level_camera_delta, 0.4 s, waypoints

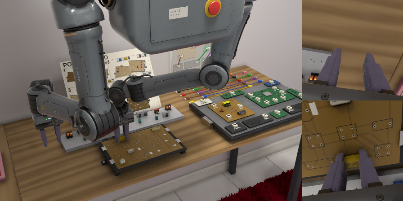R -135 811 1160, -1 100 2, -90 0 -44, 25. L -380 747 1058, 0 100 0, -89 0 -45, 40. Base. Camera 840, -1 49 87, 100 2 0

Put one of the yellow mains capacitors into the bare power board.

R500501500500500500516 L500500500 B500500500
